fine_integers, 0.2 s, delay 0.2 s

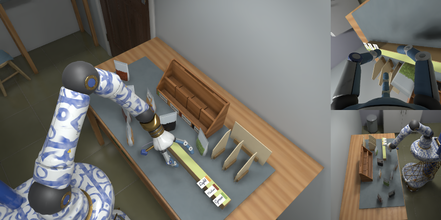R 485 -88 122, 9 -65 -75, 79 51 -35, 70, tips 0 -21 146, 32 19 147, -61 35 147. Base. Camera 134 -408 1078, 41 45 -79, 74 -67 0
48502,-8826,12249,11152,23816,-8334,6986,0,-2079,14630,3226,1866,14685,-6133,3522,14674,0,0,0

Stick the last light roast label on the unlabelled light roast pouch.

49905,-18058,9314,6143,24500,-11801,6994,0,-2078,14596,3236,1868,14679,-6125,3504,14673,4,1,0
